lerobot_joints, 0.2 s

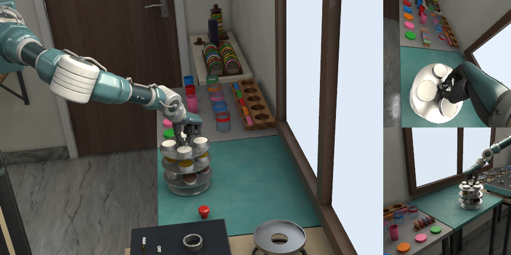R joints 71 66 -103 94 92 -24 -12, 523 -264 970, -4 6 -100, 83 56 0, 9, tips 15 31 124, 15 64 125, 7 45 62, -10 42 56, -22 41 51. Torso joints 884. Base. Camera 125 -1631 1745, 26 85 -46, 94 -34 -9
{"j1.pos": 70.7, "j2.pos": 66.3, "j3.pos": -103.1, "j4.pos": 93.5, "j5.pos": 92.0, "j6.pos": -23.7, "j7.pos": -11.7, "grip.pos": 9, "thumb_x.pos": 14.8, "thumb_y.pos": 30.6, "thumb_z.pos": 124.1, "index_x.pos": 15.0, "index_y.pos": 64.3, "index_z.pos": 125.2, "middle_x.pos": 6.7, "middle_y.pos": 45.0, "middle_z.pos": 62.4, "ring_x.pos": -9.9, "ring_y.pos": 41.9, "ring_z.pos": 56.3, "little_x.pos": -21.6, "little_y.pos": 40.9, "little_z.pos": 51.0, "t1.pos": 883.8, "forward.pos": 0.0, "left.pos": 0.0, "turn_left.pos": 0.0}

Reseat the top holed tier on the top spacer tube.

{"j1.pos": 71.3, "j2.pos": 66.9, "j3.pos": -102.8, "j4.pos": 94.4, "j5.pos": 91.5, "j6.pos": -24.4, "j7.pos": -11.0, "grip.pos": 0, "thumb_x.pos": 16.6, "thumb_y.pos": 40.9, "thumb_z.pos": 121.3, "index_x.pos": 16.6, "index_y.pos": 55.3, "index_z.pos": 122.7, "middle_x.pos": 6.7, "middle_y.pos": 45.2, "middle_z.pos": 62.4, "ring_x.pos": -9.9, "ring_y.pos": 43.0, "ring_z.pos": 55.8, "little_x.pos": -21.4, "little_y.pos": 41.3, "little_z.pos": 51.0, "t1.pos": 883.9, "forward.pos": -0.1, "left.pos": 0.0, "turn_left.pos": 0.0}
